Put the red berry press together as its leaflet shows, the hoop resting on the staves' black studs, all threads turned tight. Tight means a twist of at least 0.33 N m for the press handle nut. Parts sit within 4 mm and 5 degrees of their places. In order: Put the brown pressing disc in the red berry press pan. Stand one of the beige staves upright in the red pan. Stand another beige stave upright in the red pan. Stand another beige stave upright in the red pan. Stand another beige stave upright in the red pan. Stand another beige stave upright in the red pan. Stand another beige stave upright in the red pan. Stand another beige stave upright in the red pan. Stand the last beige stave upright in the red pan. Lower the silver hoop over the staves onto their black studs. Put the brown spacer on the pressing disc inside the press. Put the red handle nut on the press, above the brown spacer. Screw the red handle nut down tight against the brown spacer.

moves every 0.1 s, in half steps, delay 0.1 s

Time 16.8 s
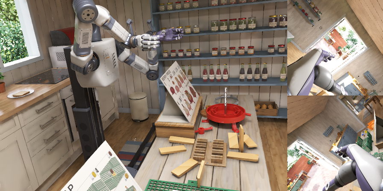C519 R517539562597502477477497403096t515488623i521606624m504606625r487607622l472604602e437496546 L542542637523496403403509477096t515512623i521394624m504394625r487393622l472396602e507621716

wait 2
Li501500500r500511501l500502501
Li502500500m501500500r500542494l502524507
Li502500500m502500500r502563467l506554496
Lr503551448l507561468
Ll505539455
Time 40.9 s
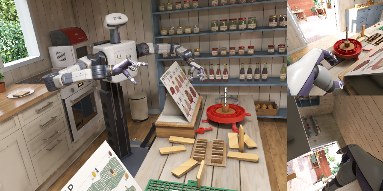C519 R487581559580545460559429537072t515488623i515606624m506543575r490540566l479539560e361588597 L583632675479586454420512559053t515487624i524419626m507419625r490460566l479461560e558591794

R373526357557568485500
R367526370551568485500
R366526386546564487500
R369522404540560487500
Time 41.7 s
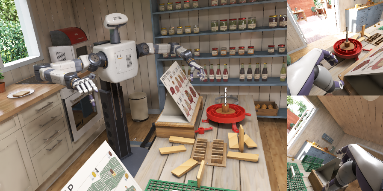C519 R434590513545566440531426441072t515488623i515606624m506543575r490540566l479539560e344575611 L583632675479586454420512559053t515487624i524419626m507419625r490460566l479461560e558592794

R420502466516538495500e496462511
R433500474514532496500
R445500481512526495500
R456500486508520496500
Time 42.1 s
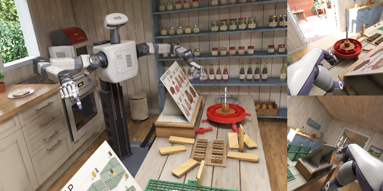C519 R418591506533572439511433427072t515488623i515606624m506543575r490540566l479539560e343567614 L583632675479586454420512559053t515487624i524419626m507419625r490460566l479461560e558592794

R468500490505516497500e501480504
R478498495504512499500e501482504
R490498497e502490501
R498500499
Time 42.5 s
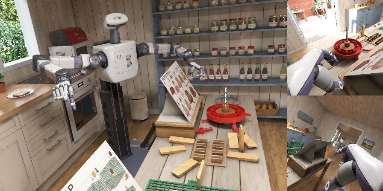C519 R411591504528574439502436424072t515488623i515606624m506543575r490540566l479539560e343563615 L583632675479586454420512559053t515487624i524419626m507419625r490460566l479461560e558592794

hold
hold
R500500500
R500496500 L500496500
R500488500e500488500 L500488500e500482500
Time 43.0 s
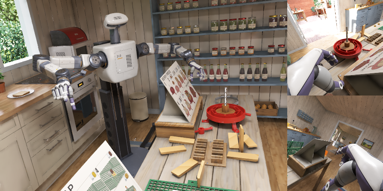C519 R411591504527574439502436423072t515488623i515606624m506543575r490540566l479539560e343563615 L583632675479586454420512559053t515487624i524419626m507419625r490460566l479461560e558592794

R500476500e500476500 L500476500e500470500
R500466500e500464500 L500464500e500460500
R500458500e500458500 L499458502e500458500
R500448500e500450500 L500448500e500452500
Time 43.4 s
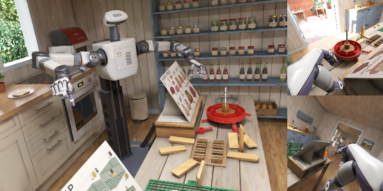C519 R411585504528574439502436423072t515488623i515606624m506543575r490540566l479539560e343558615 L583626675479586454420512559053t515487624i524419626m507419625r490460566l479461560e558586794

R500444500e499448502 L500446500e500450500
R500446500e499450502 L500446500e500450500
R500450500e500452500 L500450500e500452500
R500452500e500452500 L500452500e500454500
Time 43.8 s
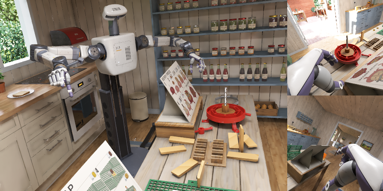C519 R411574504527574439502436424072t515488623i515606624m506543575r490540566l479539560e343548615 L583615675479586454420512559053t515487624i524419626m507419625r490460566l479461560e558576794

R500454500e500452500 L500454500e500454500
R500456500e500454500 L500456500e500454500
R500456500e500456500 L500456500e500454500
R500456500e500456500 L500456500e500456500
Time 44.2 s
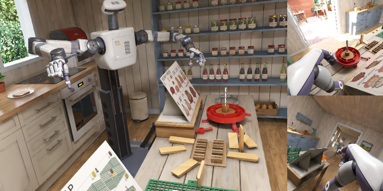C519 R411564504527574439502436424072t515488623i515606624m506543575r490540566l479539560e343537615 L583605675479586454420512559053t515487624i524419626m507419625r490460566l479461560e558566794

R500456500e500456500 L500454500e500456500
R500458500e500456500 L500456500e500456500
R500458500e500458500 L500458500e500456500
R500456500e500458500 L500458500e500456500
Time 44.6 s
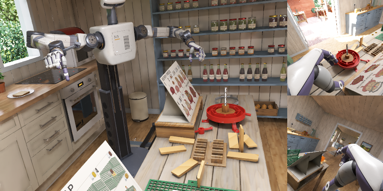C519 R411555504528574439502436423072t515488623i515606624m506543575r490540566l479539560e343528615 L583595675479586454420512559053t515487624i524419626m507419625r490460566l479461560e558557794

R500458500e500458500 L500458500e500458500
R500458500e500458500 L500458500e500458500
R500458500e500458500 L500458500e500458500
R500460500e500460500 L500460500e500458500
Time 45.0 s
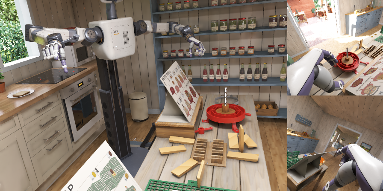C519 R411546504527574439502436424072t515488623i515606624m506543575r490540566l479539560e343519615 L583587675479586454420512559053t515487624i524419626m507419625r490460566l479461560e558548794

R500466500e500462500 L500466500e500462500
R500476500e499470497 L500476500e500468500
R500488500e499484497 L500488500e500482500
Re500494500
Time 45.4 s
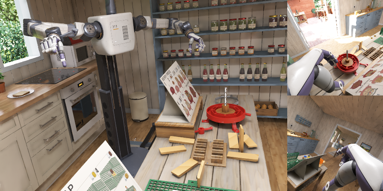C519 R411539504527574439502436423072t515488623i515606624m506543575r490540566l479539560e343512615 L583580676479586454420512559053t515487624i524419626m507419625r490460566l479461560e558540794

hold
hold
hold
L500498500
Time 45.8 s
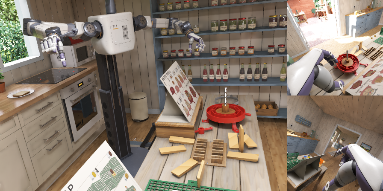C519 R411540504528574439502436423072t515488623i515606624m506543575r490540566l479539560e343511615 L583580675479586454420512559053t515487624i524419626m507419625r490460566l479461560e558540794

B500499502
B501497507
B503495513
B505492520
B506489527
